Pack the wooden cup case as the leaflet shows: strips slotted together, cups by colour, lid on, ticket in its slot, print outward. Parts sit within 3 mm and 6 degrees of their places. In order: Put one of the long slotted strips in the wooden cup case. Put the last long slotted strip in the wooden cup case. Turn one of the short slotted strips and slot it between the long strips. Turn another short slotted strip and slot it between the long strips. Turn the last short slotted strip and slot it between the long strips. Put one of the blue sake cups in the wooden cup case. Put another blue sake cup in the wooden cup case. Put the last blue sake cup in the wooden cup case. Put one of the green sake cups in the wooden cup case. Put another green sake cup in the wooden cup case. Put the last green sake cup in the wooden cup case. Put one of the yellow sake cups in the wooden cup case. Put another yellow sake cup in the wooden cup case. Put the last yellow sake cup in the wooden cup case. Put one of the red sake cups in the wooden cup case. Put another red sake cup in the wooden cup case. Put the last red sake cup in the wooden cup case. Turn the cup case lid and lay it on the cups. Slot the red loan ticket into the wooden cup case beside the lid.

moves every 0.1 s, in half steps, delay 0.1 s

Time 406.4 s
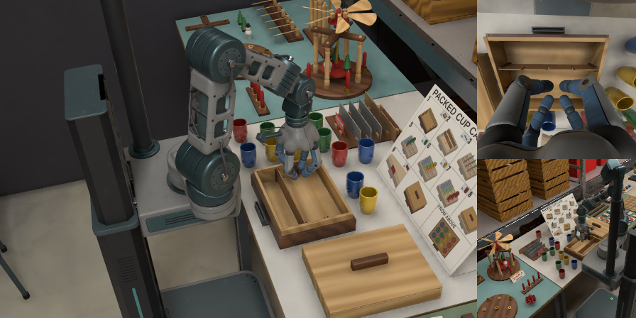C538 R525752557500600500551500586023t500479657i521500658m500521657r480500657e483644522

R573498585
R572500583502500499500
R573500585
R573500585
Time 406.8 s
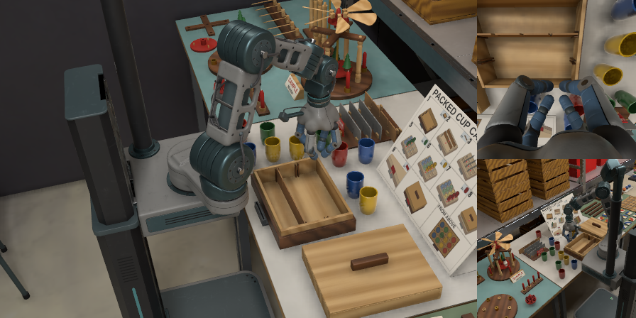C538 R542752577499600500551501586023t500479657i520500658m500521657r480500657e498648535

R573500585
R572502583502502499500
R572500583
R572500583
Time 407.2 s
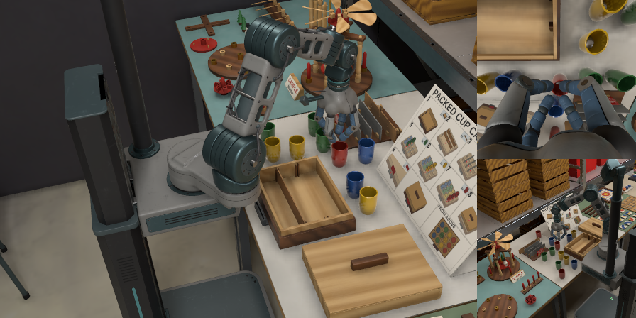C538 R555752592499600500552501585023t500479657i520500658m500521657r480500657e512655549

R572500583
R572500583e557544570
R572500583e556548571
R572502583500502497500e554552575
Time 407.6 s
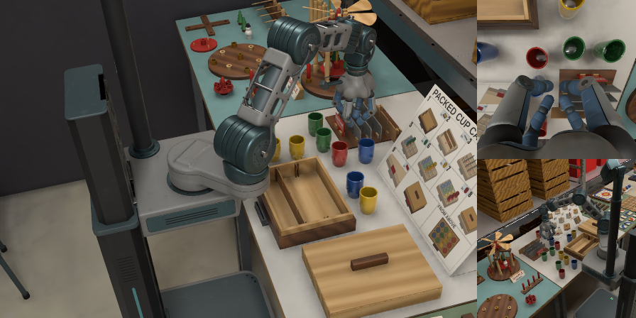C538 R571752610499600500552501585023t500479657i520500658m500521657r480500657e525664564

R573502585
R573502585
R569514580
R564532574
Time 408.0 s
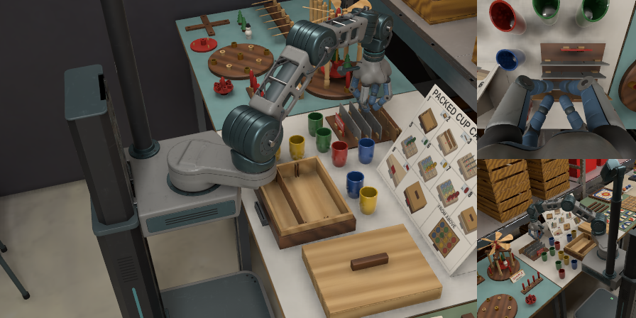C538 R586752627499600500553501585023t500479657i520500658m500521657r480500657e536676581

R548544556
R529550533
R512538511
R504518502
